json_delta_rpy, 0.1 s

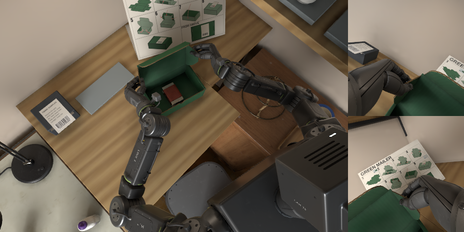R 570 -147 169, 69 61 -38, 64 -77 -7, 0, tips 14 34 104, 18 46 106, 3 45 104, -11 42 102, -23 46 91. L 574 84 170, 66 -64 -38, -68 -73 6, 0, tips 13 -32 104, 18 -44 106, 4 -43 104, -10 -40 102, -24 -56 91. Base. Camera 217 225 943, 22 -21 -95, -54 -84 6

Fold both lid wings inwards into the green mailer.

{"right": {"position": {"x": -4.0, "y": 3.6, "z": -1.7}, "rotation": {"roll": -0.1, "pitch": -1.5, "yaw": 0.0}}, "left": {"position": {"x": -3.7, "y": -3.0, "z": -1.2}, "rotation": {"roll": -0.2, "pitch": -1.7, "yaw": -0.1}}}
